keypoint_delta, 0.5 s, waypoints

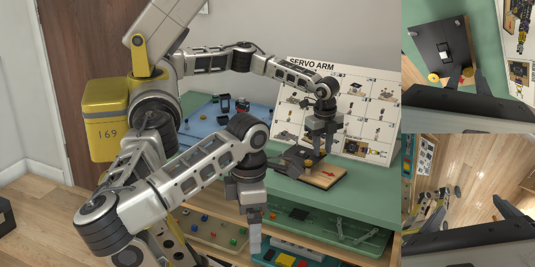R 59 627 793, 0 100 0, 9 0 -100, 110. L 334 805 1382, 0 100 0, 92 0 39, 32. Base. Camera 876, -3 46 89, 100 6 0

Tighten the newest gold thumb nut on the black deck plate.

L500500500485500493516500507 B500500500
